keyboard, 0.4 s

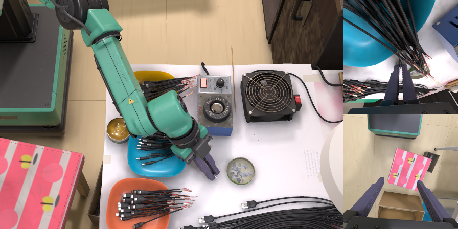R -483 977 499, 0 100 0, 100 0 1, 80. L 106 1085 385, 45 85 -28, 65 -10 76, 7. Camera 1100, 1 90 44, 100 -1 0

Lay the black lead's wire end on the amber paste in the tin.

L> d3 r4 s5 k2 l2
